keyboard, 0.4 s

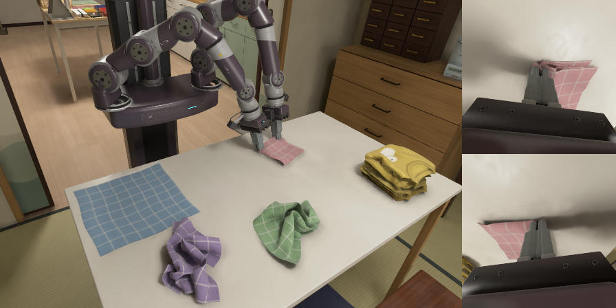R 129 617 983, 29 95 -5, -68 25 69, 2. L 205 618 1065, 16 97 -20, 68 -25 -68, 3. Base. Camera 1420, 2 56 83, 100 -4 0

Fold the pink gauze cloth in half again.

R> a6 w7 i3 j3 z22 L> a6 w6 i2 j3 z13
